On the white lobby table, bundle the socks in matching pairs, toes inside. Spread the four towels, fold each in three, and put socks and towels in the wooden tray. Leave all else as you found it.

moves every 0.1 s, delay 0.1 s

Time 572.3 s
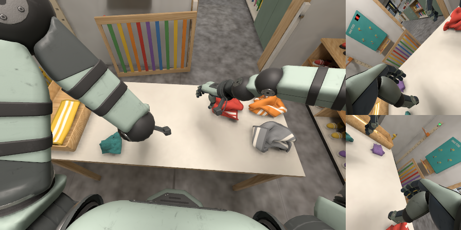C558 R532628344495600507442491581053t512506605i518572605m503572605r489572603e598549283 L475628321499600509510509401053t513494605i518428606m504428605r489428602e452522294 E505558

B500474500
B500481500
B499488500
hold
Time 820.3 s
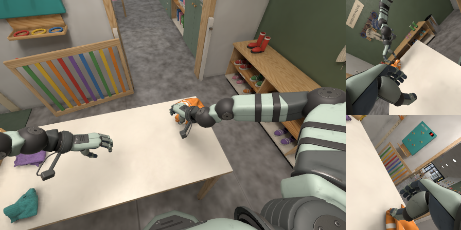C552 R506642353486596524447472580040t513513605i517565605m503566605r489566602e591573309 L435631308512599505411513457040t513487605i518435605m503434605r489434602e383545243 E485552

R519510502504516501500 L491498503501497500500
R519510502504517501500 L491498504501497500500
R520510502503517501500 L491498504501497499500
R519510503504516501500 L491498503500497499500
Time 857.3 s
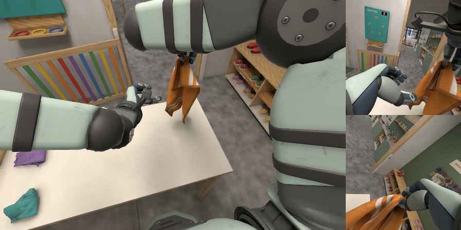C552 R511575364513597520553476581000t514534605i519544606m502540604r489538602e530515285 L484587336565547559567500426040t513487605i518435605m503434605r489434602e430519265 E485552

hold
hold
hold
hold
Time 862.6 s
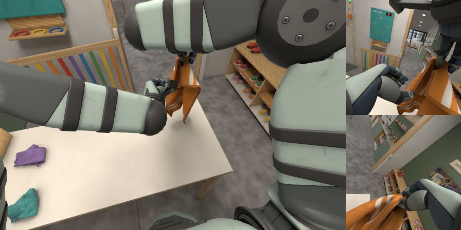C552 R511575364513597520553476581000t514534605i519544606m502540604r489538602e530515285 L495591349560544567574500433027t513480605i518442605m504441605r490441602e448524274 E485552

hold
hold
hold
hold
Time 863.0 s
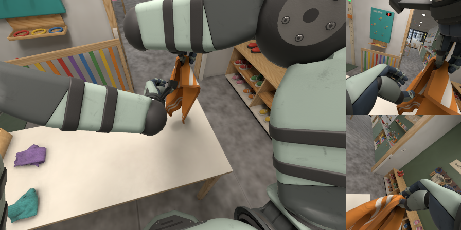C552 R511575364513597520553476581000t514534605i519544606m502540604r489538602e530515285 L495591349560544567574500433027t513480605i518442605m503441605r490441602e448524274 E485552

hold
hold
hold
hold
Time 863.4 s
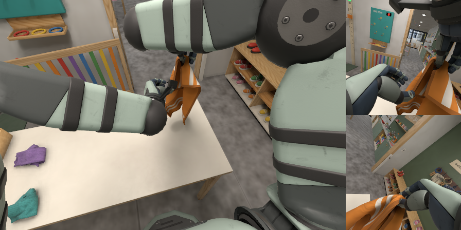C552 R511575364513597520553476581000t514534605i519544606m502540604r489538602e530515285 L495591349560544567574500433027t513480605i518442605m504441605r490441602e448524274 E485552

hold
hold
hold
hold
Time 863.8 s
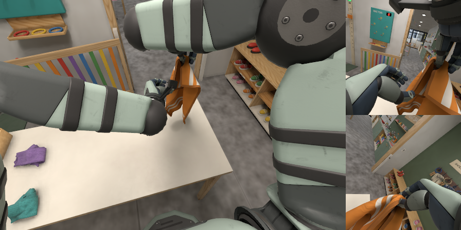C552 R511575364513597520553476581000t514534605i519544606m502540604r489538602e530515285 L495591349560544567574500433027t513480605i518442605m503441605r490441602e448524274 E485552

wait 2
L503501501
L505503504
L507505506
L507505507
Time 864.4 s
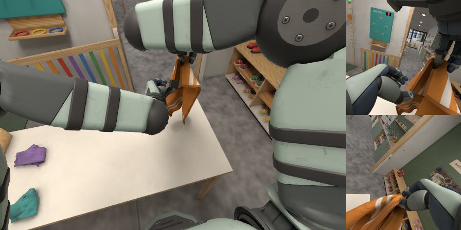C552 R511574364513597520553476581000t514534605i519544606m502540604r489538602e530515285 L496591350560544567574500433027t513480605i518442605m503441605r490441602e449525275 E485552

L507504507
L507504506
L507504505
L506504505
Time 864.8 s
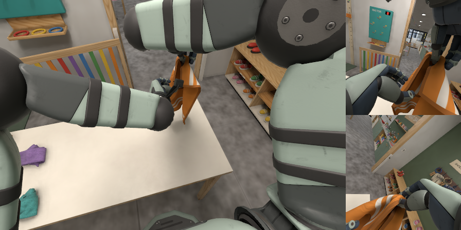C552 R511575364513597520553476581000t514534605i519544606m502540604r489538602e530515285 L499594353560544567574500433027t513480605i518442605m504441605r490441602e451528277 E485552

L504502503
hold
hold
L499499498
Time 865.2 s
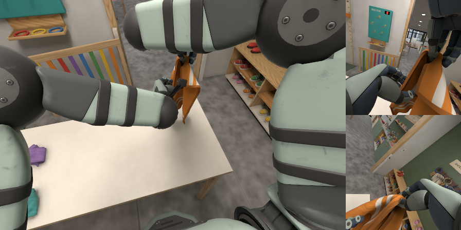C552 R511575364513597520553476581000t514534605i519544606m502540604r489538602e530515285 L501595355560544567574500433027t513480605i518442605m503441605r490441602e453529278 E485552

hold
hold
hold
hold
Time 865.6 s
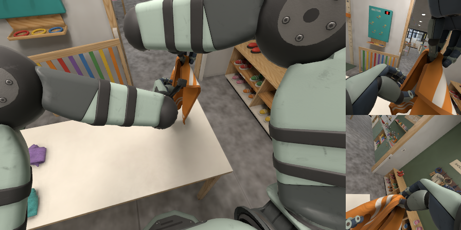C552 R511575364513597520553476581000t514534605i519544606m502540604r489538602e530515285 L500595355560544567574500433027t513480605i518442605m504441605r490441602e453529278 E485552

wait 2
Lt500497500i500502500m500502500r500502500
Lt500494500i500505500m500505500r500504500
L501499498i500505500m500505500r500504500
Lt500495500i500505500m500505500r500504500
Lt500495500i500505500m500505500r500504500
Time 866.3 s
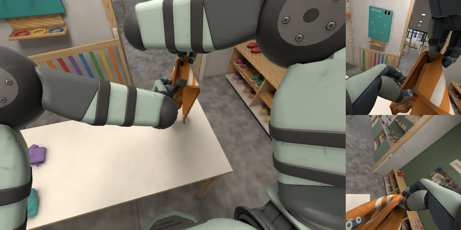C552 R511575364513597520553476581000t514534605i519544606m502540604r489538602e530515285 L501595355560544567574500433017t513475605i518446605m504446605r490445602e453529278 E485552

Lt500495500i500505500m500505500r500504500
Lt500495500i500506500m500505500r500504500
Lt500495500i500506500m500505500r500505500
Lt500495500i500506500m500505500r500505500
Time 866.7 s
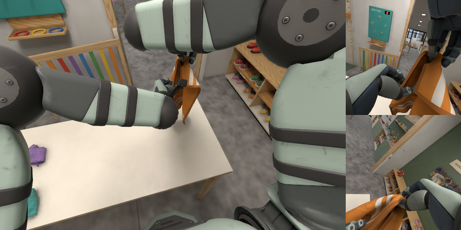C552 R511575364513597520553476581000t514534605i519544606m502540604r489538602e530515285 L501595355560544567574500433007t513471605i518451606m504451605r490449602e453529278 E485552

Lt500495500i500506500m500505500r500505500
Lt500494500i500507499m500506500r500505500
Lt500492499i500507498m500506499r500505500
Lt500494499i500505499r500505500
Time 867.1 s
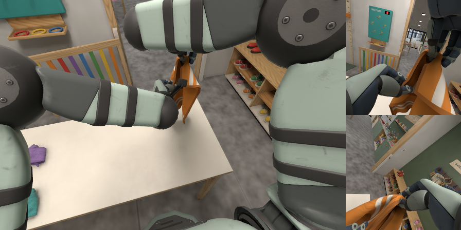C552 R511575364513597520553476581000t514534605i519544606m502540604r489538602e530515285 L501595355560544567574500433001t513469606i518456606m503455606r489455602e453529278 E485552

Lt501482494i498511496m500505497r500506500
Lt503471487i497517492m501509495r500504500
Lt504464482i497521490m501511494
hold
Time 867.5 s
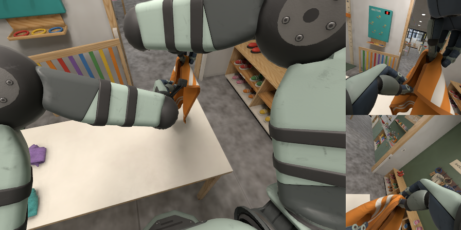C552 R511575364513597520553476581000t514534605i519544606m502540604r489538602e530515285 L501595355560544567574500433000t512468606i518456606m503457606r489461602e453529278 E485552

Lm501511494
hold
hold
hold
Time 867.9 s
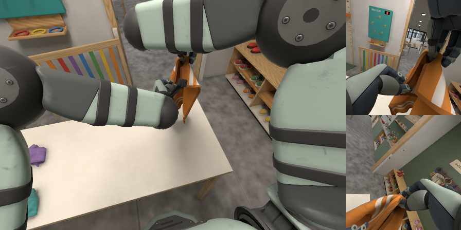C552 R511575364513597520553476581000t514534605i519544606m502540604r489538602e530515285 L501595355560544567574500433000t513467606i518457606m502457606r489462602e453529278 E485552

hold
hold
hold
hold
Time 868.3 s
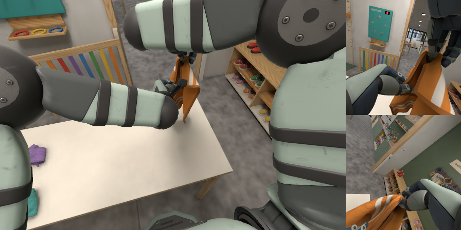C552 R511575364513597520553476581000t514534605i519544606m502540604r489538602e530515285 L501595355560544567574500433000t513467606i518457606m502457606r489462602e453529278 E485552

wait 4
R500499500t502527486i497483492m502496497r500503500
R501499501499500501500t500508496i499502500m501508501r499511501e497501500
R502499502498500501500t498483500i500519500m501525502r499523501e497500499
R502499502498500501500t498477500i499524499m500526501r499526501e497500500
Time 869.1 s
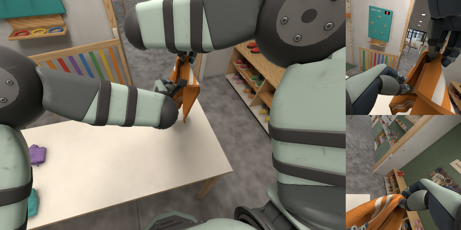C552 R511575365513597519554477581000t515534605i519545606m503542604r489541602e530515285 L501595355560544567574500433000t513467606i518457606m502457606r489462602e453529278 E485552

R502499501498500502500t499472499i499520498m501520499r501518500
R502499502498500502500t500484499i499513499m501511499r502508499
R503499502498500501500i499505500r501506499
R502499502498500501500t500499500i500502500m500502500
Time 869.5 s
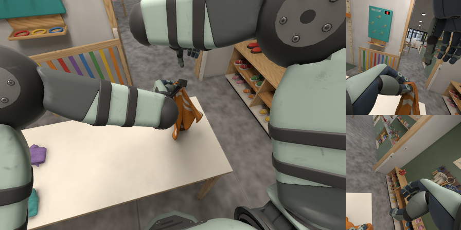C552 R512575366510598516554481582047t513509604i518569605m504569605r489566603e530515285 L501595355560544567574500433000t513467606i518457606m502457606r489462602e453530278 E485552

R502497501497499502500r500504499
R502494501496498503500
R502493502495498503500
R502493502496498503500
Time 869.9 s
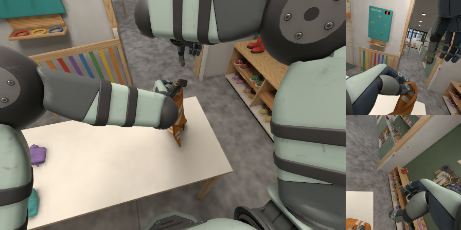C552 R513573367507599511553487584048t513509604i518570605m504570605r490570602e532515286 L501595355560544567574500433000t513467606i518457606m502457606r489462602e453529278 E485552

R502494502496498503500
R502493501496497502500
R505492499497492501500
R509490497499487501500e525494498
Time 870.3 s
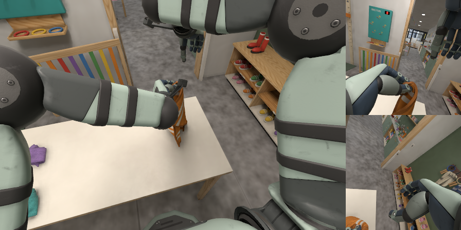C552 R513571368503600506551493586048t513509604i518570605m504570605r490571602e534514286 L501595355560544567574500433000t513467606i518457606m502457606r489462602e453529278 E485552

R511489495500485500500e530494496 L500499498
R511489495500484500500
R510489496500484500500
R511490496500484500500
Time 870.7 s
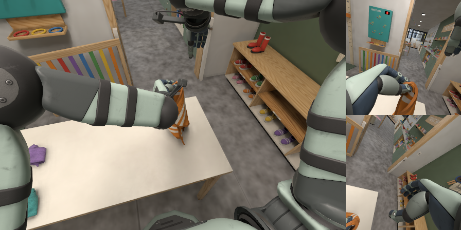C552 R517567367502600505532495595048t513509604i518570605m504570605r490571602e545511284 L501595355560544567574500433000t513467606i518457606m502457606r489462602e453529278 E485552

R513495495501484500500
R515501493502484500500
R515504492502484501500
R515504492503484501500
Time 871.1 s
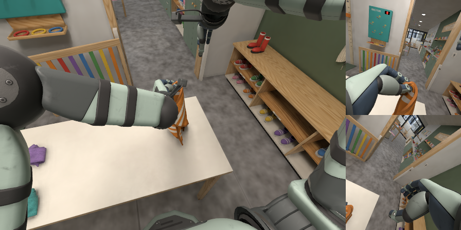C552 R523565366501600507509493599048t513509604i518570605m504570605r490571602e559510280 L501595355560544567574500433000t513467606i518457606m502457606r489462602e453529278 E485552

R515503493503484500500
R515503493502483500500
R515504493502483500500
R516504493503484501500e537517498
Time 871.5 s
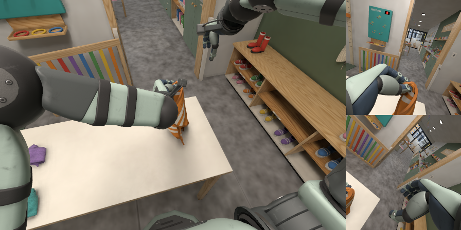C552 R530567363498599510484490598048t513509604i518570605m504570605r490571602e574513277 L500595355560544567574500433000t513467606i518457606m502457606r489462602e453529278 E485552

R515503492503484501500e538522501
R514503493502485500500e534524502
R508502495501490500500e519515502
R502500497e507506502
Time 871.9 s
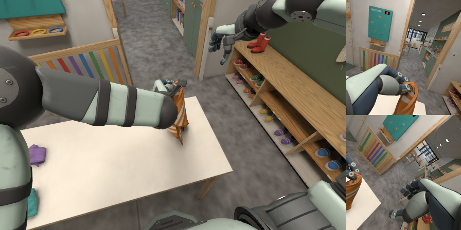C552 R536569361494599513462486591048t513509604i518570605m504570605r490571602e590521276 L500595355560544567574500433000t513467606i518457606m502457606r489462602e452529278 E485552

Re500501502
hold
hold
hold
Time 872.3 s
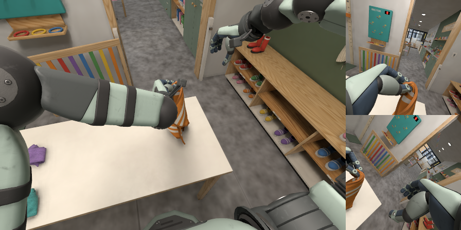C552 R537569361494599513459486590048t513509604i518570605m504570605r490571602e592522276 L500595355560544567574500433000t513467606i518457606m502457606r489462602e453529278 E485552

hold
hold
hold
hold
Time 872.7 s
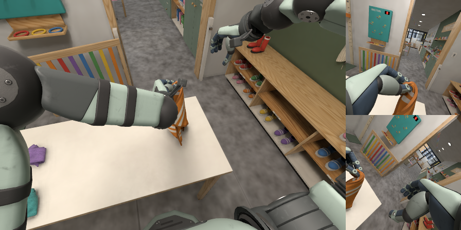C552 R537569361494599512459486590048t513509604i518570605m504570605r490571602e592522276 L500595355560544567574500433000t513467606i518457606m502457606r489462602e452529278 E485552

hold
hold
hold
hold
